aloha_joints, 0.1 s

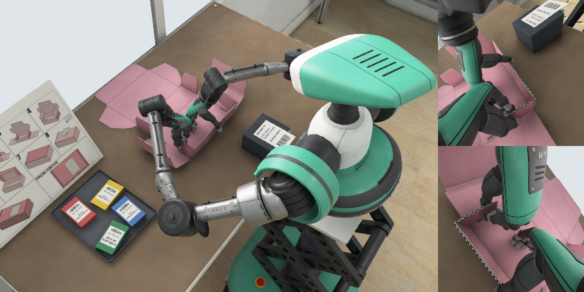R joints 70 18 -67 99 53 -96 50, 450 34 35, -35 -12 -93, 88 31 -37, 86, tips 16 -6 124, 21 96 125, 4 96 125, -12 97 122, -28 97 106. L joints 61 39 -47 95 86 -96 -43, 466 140 47, -13 21 -97, 4 98 21, 2, tips 13 -34 125, 20 -50 125, 4 -53 124, -12 -51 121, -28 -50 109. Torso joints 231. Base. Camera -107 746 1164, 34 -49 -80, -80 -60 3
[1.064, 0.677, -0.824, 1.653, 1.501, -1.678, -0.758, 0.02, 0.013, -0.034, 0.125, 0.020, -0.050, 0.125, 0.004, -0.053, 0.124, -0.012, -0.051, 0.121, -0.028, -0.050, 0.109, 1.226, 0.310, -1.170, 1.722, 0.925, -1.679, 0.873, 0.90, 0.016, -0.006, 0.124, 0.021, 0.096, 0.125, 0.004, 0.096, 0.125, -0.012, 0.097, 0.122, -0.028, 0.097, 0.106, 0.231, 0.000, 0.000, 0.000]

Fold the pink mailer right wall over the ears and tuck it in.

[1.066, 0.674, -0.826, 1.647, 1.499, -1.678, -0.759, 0.06, 0.014, -0.033, 0.124, 0.020, -0.053, 0.124, 0.004, -0.055, 0.124, -0.013, -0.054, 0.121, -0.028, -0.052, 0.109, 1.219, 0.315, -1.172, 1.711, 0.927, -1.666, 0.856, 0.73, 0.009, 0.012, 0.126, 0.022, 0.096, 0.125, 0.003, 0.096, 0.126, -0.013, 0.096, 0.122, -0.028, 0.097, 0.106, 0.230, 0.000, 0.000, 0.000]
